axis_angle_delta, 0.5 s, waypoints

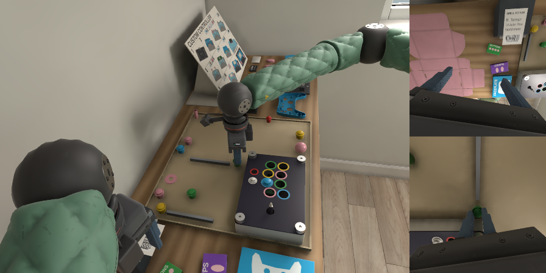R 802 -62 844, 0 0 -100, 50 -87 0, 19. L 742 394 1043, 0 0 -100, 0 -100 0, 110. Base. Camera 514 461 1447, 46 -61 -65, -84 -52 -11

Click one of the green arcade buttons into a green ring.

right position: -2.1 0.0 6.3; rotation: 0.70 -0.71 0.08 0.1; gripper: 0.0
left position: 0.0 0.0 0.0
base: 0.0 0.0 0.0
